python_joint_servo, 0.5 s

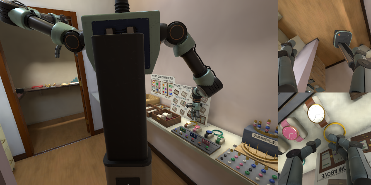R joints -5 36 77 38 -75 -12, 371 -487 64, 0 0 -100, 100 7 0, 16, tips 0 -17 145, 12 16 146, -12 16 147. L joints 12 115 104 -63 96 -78, 385 488 613, 0 0 -100, 0 -100 0, 126, tips 0 75 145, 12 -74 147, -12 -74 147. Torso joints 935. Base. Camera -601 -89 569, 96 5 -26, 4 -100 -5
right.servo_j([-0.087, 0.637, 1.344, 0.664, -1.301, -0.208])
right.gripper.move(0.016)
right.move_thumb(0.000, -0.017, 0.145)
right.move_index(0.012, 0.016, 0.146)
right.move_middle(-0.012, 0.016, 0.147)
left.servo_j([0.206, 2.005, 1.809, -1.103, 1.672, -1.354])
left.gripper.move(0.126)
left.move_thumb(0.000, 0.075, 0.145)
left.move_index(0.012, -0.074, 0.147)
left.move_middle(-0.012, -0.074, 0.147)
torso.move(0.935)
base.move(0.000, 0.000, 0.000)

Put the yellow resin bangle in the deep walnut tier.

right.servo_j([-0.016, 0.554, 1.154, 0.603, -1.204, -0.299])
left.servo_j([0.209, 2.003, 1.810, -1.105, 1.675, -1.352])
